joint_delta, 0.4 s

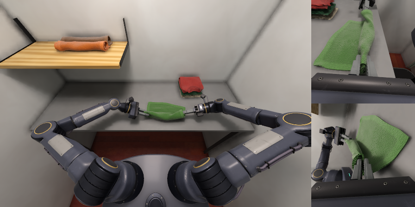R joints 59 51 43 97 13 62 -51, 437 -197 863, 1 93 -37, 34 -35 -87, 5. L joints 58 75 72 109 -40 44 -67, 434 60 851, 0 -87 -49, -100 0 0, 12. Torso joints 458. Base. Head 0 52. Camera 48 0 1464, 61 0 -79, 0 -100 0

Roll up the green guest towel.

R498501498498500502504495 L497476469488605485664494 B500500500 E501499
